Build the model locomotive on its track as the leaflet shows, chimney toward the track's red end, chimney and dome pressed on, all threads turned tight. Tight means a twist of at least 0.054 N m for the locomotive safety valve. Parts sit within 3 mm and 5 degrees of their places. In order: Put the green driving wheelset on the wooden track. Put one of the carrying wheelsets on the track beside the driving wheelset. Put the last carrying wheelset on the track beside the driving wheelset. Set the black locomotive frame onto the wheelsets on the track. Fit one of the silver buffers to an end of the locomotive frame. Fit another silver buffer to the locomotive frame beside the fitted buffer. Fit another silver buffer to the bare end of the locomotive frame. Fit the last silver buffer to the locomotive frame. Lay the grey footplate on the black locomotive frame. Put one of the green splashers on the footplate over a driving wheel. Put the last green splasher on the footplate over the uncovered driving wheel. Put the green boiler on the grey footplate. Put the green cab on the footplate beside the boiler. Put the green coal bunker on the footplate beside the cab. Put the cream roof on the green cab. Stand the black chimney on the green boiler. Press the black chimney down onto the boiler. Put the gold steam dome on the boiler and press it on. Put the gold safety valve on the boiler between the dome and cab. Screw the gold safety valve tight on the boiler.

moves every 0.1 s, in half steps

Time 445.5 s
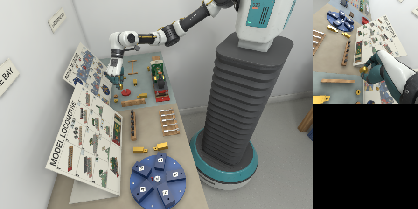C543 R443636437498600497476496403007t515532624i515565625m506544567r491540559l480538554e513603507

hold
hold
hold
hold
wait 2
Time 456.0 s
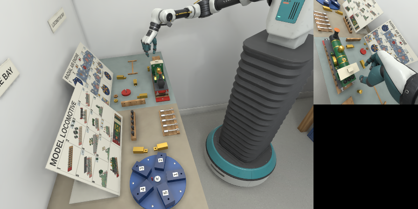C543 R481631512500600500429500430021t515522624i515572625m506543574r490540566l479539559e571586561

R476520565500526500500
R473534576500528500500
R477548571502526501500
R482550555502522501500
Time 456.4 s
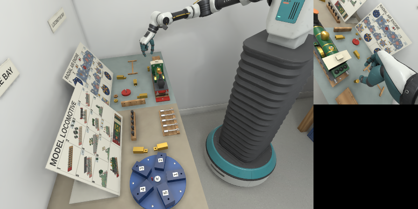C543 R475640527500600500417500444021t515522624i515572625m506543574r490540566l479539559e572585562

R488544537503516500500
R490536525500510500500
R494538521500508500500
R495548522502508501500
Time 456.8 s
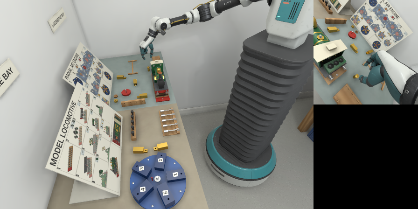C543 R473649532500600500413500451021t515522624i515572625m506543574r490540566l479539559e572591559

R494560521502508501500
R496562515500506500500
R499550507500504500500
R502528501
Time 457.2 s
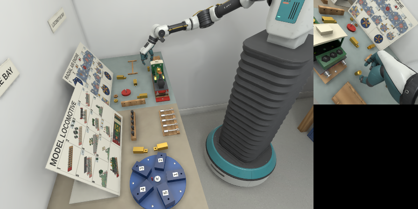C543 R472660535500600500411500454021t515522624i515572625m506543574r490540566l479539559e572599552

hold
R504498498
hold
hold
hold
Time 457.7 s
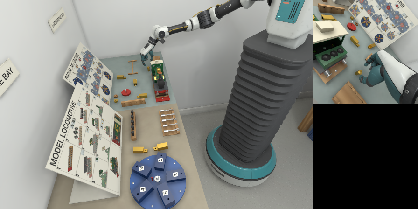C543 R472661535500600500411500454021t515522624i515572625m506543574r490540566l479539559e572600551

R503514500
R503532500
R504538498
R502528497502500501500
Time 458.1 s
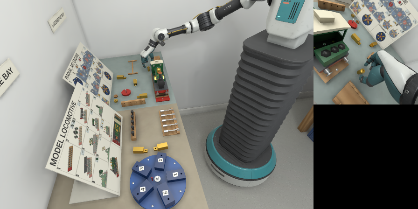C543 R472667535500600500411500454021t515522624i515572625m506543574r490540566l479539559e572602548

R501512498
R504502498
hold
hold
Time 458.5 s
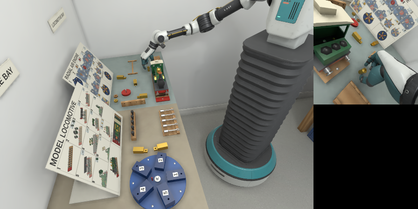C543 R472669535500600500411500454021t515522624i515572625m506543574r490540566l479539559e571603547

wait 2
Rt500504500i500496500
hold
Rt500504500i500496500
Rt500504500i500496500
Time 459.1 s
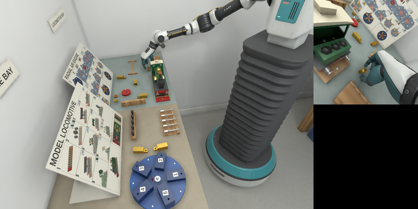C543 R472669535500600500411500454015t515526624i515569625m506543574r490540566l479539559e571603547

Ri500496500
Rt500503500i500496500
Rt500503500i500495500
Rt500504500i500495500
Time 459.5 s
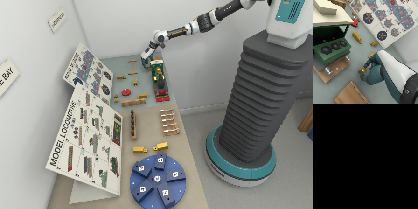C543 R472669535500600500411500454009t515529624i516564625m506543574r490540566l479539559e571603547

Ri500495500
Rt499503500i500495500
Rt500501499i500497499
Rt500507498i501492497m500500498r500500499l500501499
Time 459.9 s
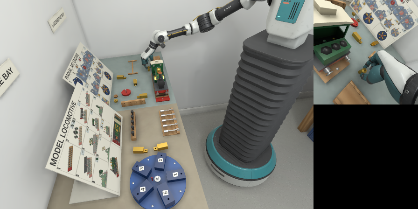C543 R472669535500600500411500454006t515530624i515561626m506544574r490540566l479539559e571603547

Rt501513496i502488495m500500497r500500497l501500497
Rt501515496i502487496
Ri502488496m500500497r500500497l501501497
Rm500500497r500500497l501501497
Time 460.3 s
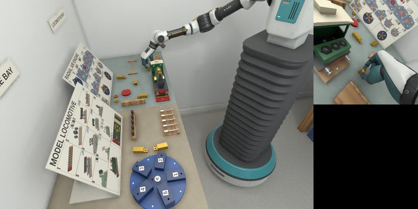C543 R472669535500600500411500454004t515532624i516560625m506544571r490540563l479539556e571603547

Rt502513496m500500497
Rm500500497r500500497l500500498
hold
Rm500500497r500501497l500500498
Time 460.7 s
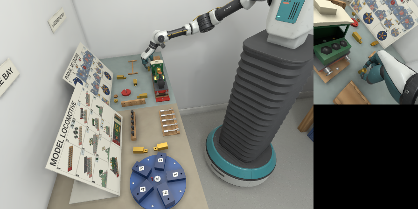C543 R472669535500600500411500454004t516532624i516560625m507544568r490540560l479540554e571603547

hold
Rt501513496m500500497r500501498l500501498
hold
Rm500501498r499501499
R504494498
hold
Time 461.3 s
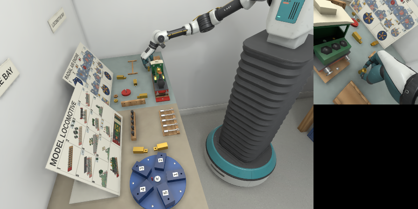C543 R472669535500600500411500454005t516532624i516560625m507545564r490542557l478541551e572603547

Rm500500499r500501499l500501499
hold
R504486498
R504470498
R504456498
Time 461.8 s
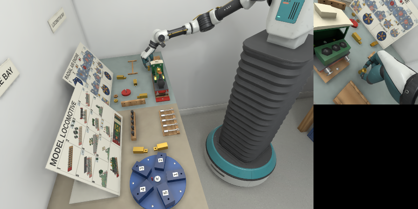C543 R472667535500600500411500454005t516532624i516560625m507545563r490542556l478542550e572602549

R502450497
R505440494500502500500
R507424488500504500500
R511420483500504500500
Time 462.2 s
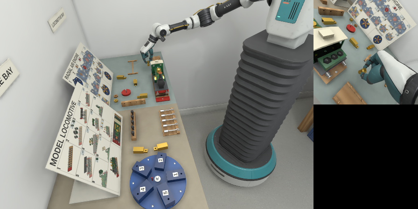C543 R472655534500600501410500455005t516532624i516560625m507545563r490542556l478542550e573597556

R511430480500504500500
R512442479500504500500
R512446479500504500500
R514442473498506499500
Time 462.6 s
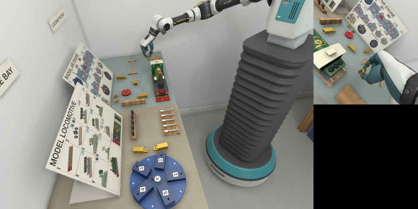C543 R474643530500600501409500458005t516532624i516560625m507545563r490542556l478542550e574588562

R518428461498510499500
R524426447500512500500
R530438437500514500500
R530458437500514500500
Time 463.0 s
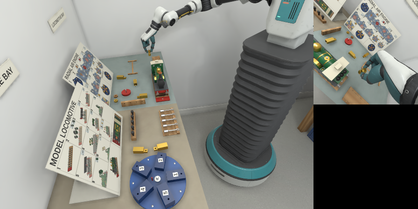C543 R478630521500600500406500465005t516532624i516560625m507545563r490542556l478542550e573577567

R525476446500512500500
R521490451500512500500
R524496447498512499500
R527498437498514499500
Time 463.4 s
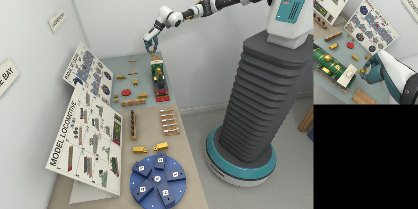C543 R483628510500600500404500474005t516532624i516560625m507545563r490542556l478542550e574588562

R532498428500516500500
R531498430500514500500
R525496446500512500500
R518504461501508498500
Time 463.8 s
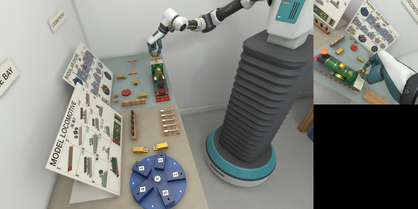C543 R489627498500600500401500484005t516532624i516560625m507545563r490542556l478542550e575606547

R514520470503506500500
R510530477502506501500
R507534488
R504526495
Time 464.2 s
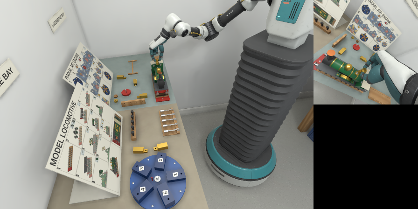C543 R491633493500600500401500488005t516532624i516560625m507545563r490542556l478542550e577614539

hold
hold
hold
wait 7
R501498498
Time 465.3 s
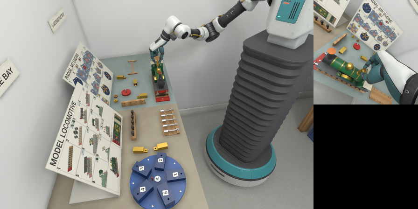C543 R491635493500600500401500488005t516532624i516560625m507545563r490542556l478542550e578615538

hold
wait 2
R501500498
R503504500
R503508500
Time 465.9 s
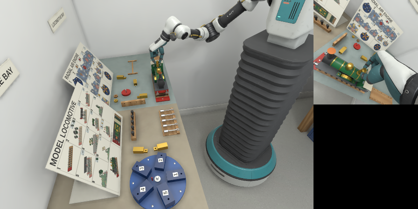C543 R491636493500600500401500487005t516532624i516560625m507545563r490542556l478542550e578616538

R503508500
R501508498
R501506498
R501506498
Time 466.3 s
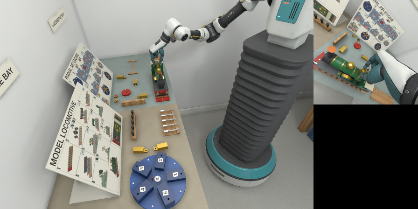C543 R491638493500600500401500488005t516532624i516560625m507545563r490542556l478542550e579616538

hold
R501496498
R501496498
hold
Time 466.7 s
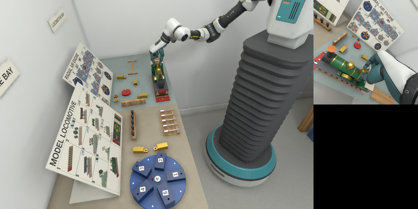C543 R491638493500600500401500488005t516532624i516560625m507545563r490542556l478542550e579616538

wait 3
Rt501510497i502490497m500500501r500500501l500500501
Rt500497500i500503500m500500502r500499502
Rt499495500i501505500m500500503l500499502
Rt495497500i504504500r500499502
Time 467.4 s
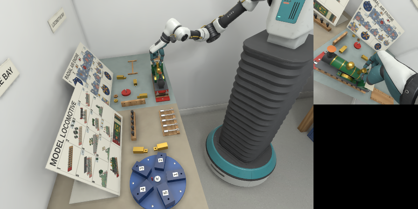C543 R491638493500600500401500488010t515529624i516563625m507545565r490541558l478541552e579616538

Rt490500500i509500500m500500502r500500502l501499502
Rt488505500i512496500m500500502r500500502
Rt491507500i509493500r500500502l501500502
Rt498509500i502492499m500500502
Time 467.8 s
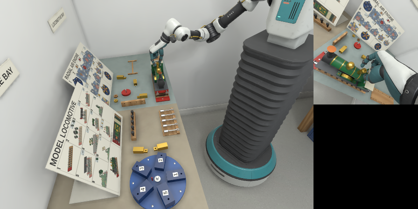C543 R491638493500600500401500488003t503533624i529559625m507545567r490541560l479541554e579616538

Rt506512499i495488497r500500501
Rt511514497i493485495r500500501
Rt513509498i495489496
Ri496490496m500500501
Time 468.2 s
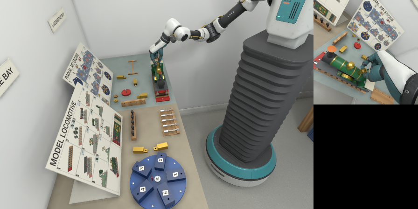C543 R491638493500600500401500488000t506536624i526555625m507545568r490541561l479541555e579616538

Ri495490496
Rt512511497i495489495r500500501l500500501
Rt512512496i495489495
Rt512514495i496488494
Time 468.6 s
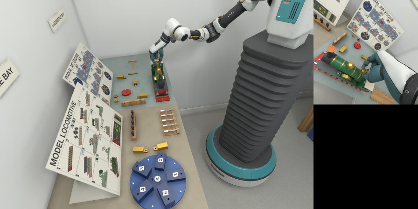C543 R490638493500600500401500487002t509533625i522557626m507545569r490541562l478541556e579616538

Ri496487494
Rt511516494
hold
Rt504500499i499501500
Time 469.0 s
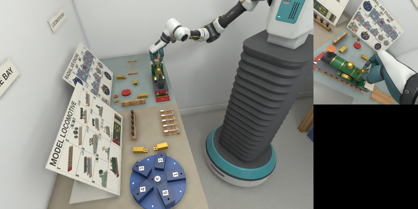C543 R491638493500600500401500488005t516532624i516559625m507545569r490541562l478541556e579616538

Rt502497499i499504500
Rt501496500i499505500
Rt497497500i501503500
Rt492499500i507501500
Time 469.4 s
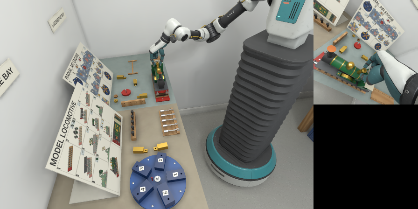C543 R491638493500600500401500487011t515528624i516564625m507545569r490541562l478541556e579616538

Rt487503500i511497500
Rt487506500i512494500
Rt493508500i506493500
Rt503511499i499490498
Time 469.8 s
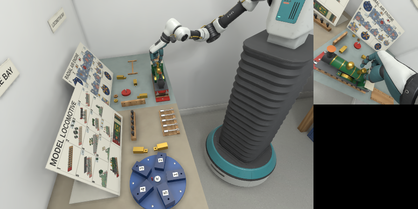C543 R491638493500600500401500487002t502534624i528558626m507545569r490541562l478541556e579616538

Rt510514498i493486496
Rt511514497i493486495
Rt512508498i495489496
Rt513509498i496490496
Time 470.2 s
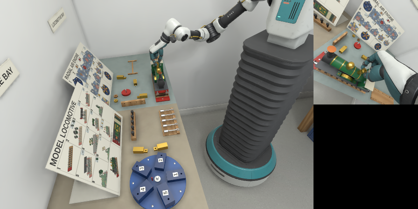C543 R490638493500600500401500488000t505536624i524555626m507545569r490541562l478541556e579616538

Rt513510497i496490495
Rt513512496i496489494
Ri496488494
Rt512514495
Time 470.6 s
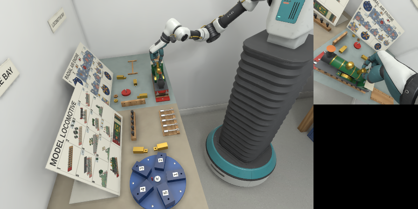C543 R491638493500600500401500488003t510533624i521558625m507545569r490541562l478541556e579616538

Ri497486494
Rt509516494
hold
Rt503498499i498503500
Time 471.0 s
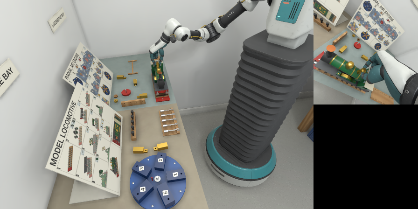C543 R491638493500600500401500487005t515532624i516559625m507545569r490541562l478541556e579616538

Rt502495500i499505500
Rt501496500
Rt495498500i505503500
Rt489502500i510499500
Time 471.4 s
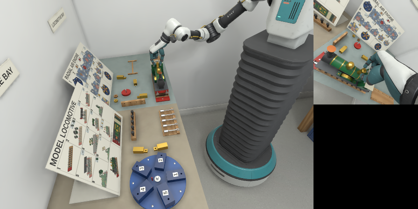C543 R491638493500600500401500487011t514528624i518564625m507545569r490541562l478541556e579616538

Rt486505500i512495500
Rt491507500i509493500
Rt499509500i502491499
Rt507513499i495487497
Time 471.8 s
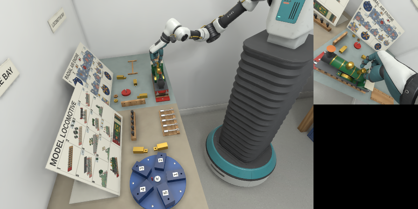C543 R491638493500600500401500487000t504536624i528556625m507545569r490541562l478541556e579616538

Rt511514497i492485495
Rt512509498i494489496
Ri496490496
Rt513510497i497490495
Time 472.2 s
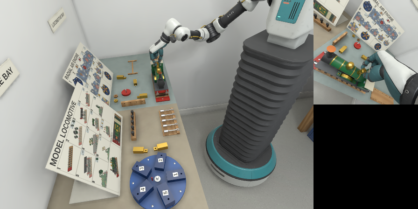C543 R490638493500600500401500488000t506535625i525556626m507545569r490541562l478541556e579616538

Ri496489495
Rt512512495i495488494
Ri495487494
Rt511515494
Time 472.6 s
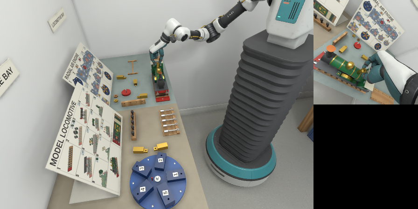C543 R490638493500600500401500487004t512532624i519558625m507545569r490541562l478541556e579616538

hold
Ri500486495
Rt503499500i498502500
Rt502496500i498505500
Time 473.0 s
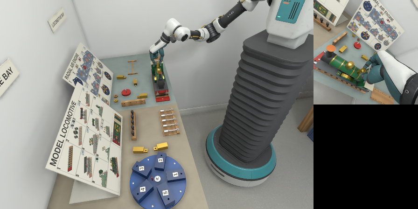C543 R491638493500600500401500487006t515531624i516560625m507545569r490541562l478541556e579616538

Rt501496500i499505500
Rt498497500i503503500
Rt491500500i508500500
Rt487504500i512496500
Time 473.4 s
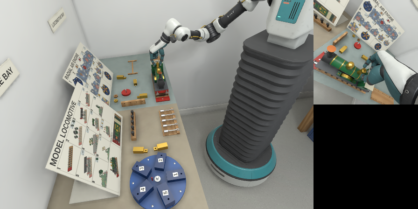C543 R491638493500600500401500487011t511528624i521563625m507545569r490541562l478541556e579616538

Rt488506500i511494500
Rt496508499i505493499
Rt505512499i498489498
Rt511515497i493485495
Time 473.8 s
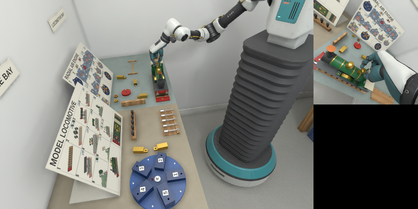C543 R491638493500600500401500488000t505537624i528555625m507545569r490541562l478541556e579616538

Rt513509499i494488496
hold
Rt512509498i495489496
Rt511510497i494489495
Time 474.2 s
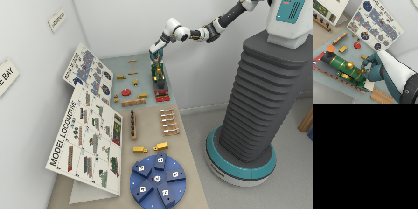C543 R491638493500600500401500487000t508535625i525556626m507545569r490541562l478541556e579616538

Rt511511496i494488494
Rt511513495i495487494
Rt511515494
Ri497486494
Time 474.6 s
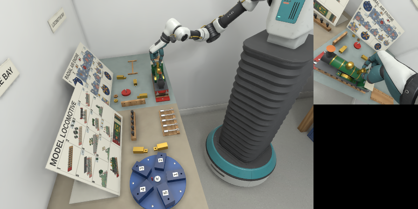C543 R490638493500600501401500488004t512533624i520558626m507545569r490541562l478541556e579616538

hold
Rt504500500i497501500
R502496497t502497500i499504500
Rt501496500i499505500
